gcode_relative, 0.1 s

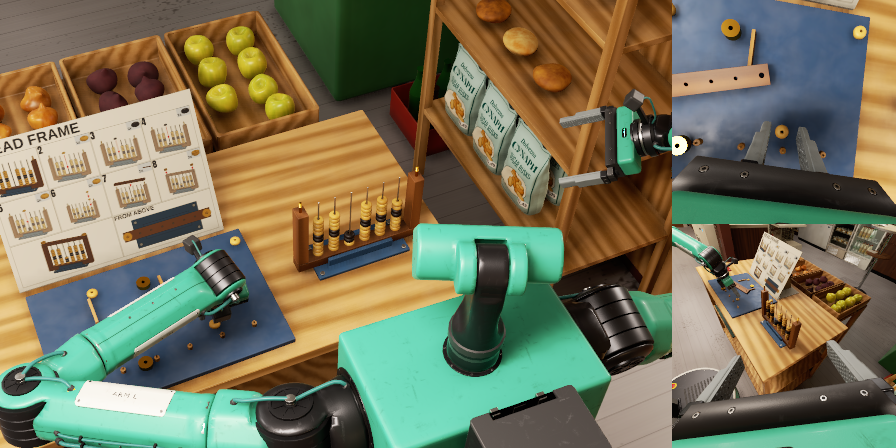R 413 -374 359, 51 70 -50, 86 -45 25, 110. L 521 253 60, 37 0 -93, 1 -100 0, 34. Base. Camera -590 475 1588, 61 -25 -75, -36 -93 2

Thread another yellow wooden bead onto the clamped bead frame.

T2 G91 G1 X0.1 Y1.0 Z-6.9
